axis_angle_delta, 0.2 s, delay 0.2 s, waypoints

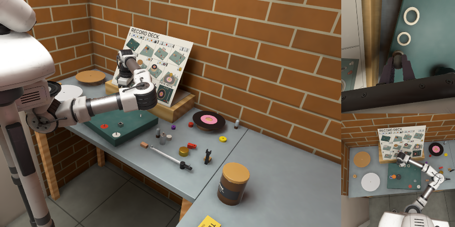R 685 150 85, 0 0 -100, -81 -58 0, 17. Base. Camera 30 -835 719, 61 60 -52, 73 -68 8

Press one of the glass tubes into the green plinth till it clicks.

position: 0.0 0.0 0.1; rotation: -0.93 -0.31 -0.21 0.1; gripper: 2.1
base: 0.0 0.0 0.0
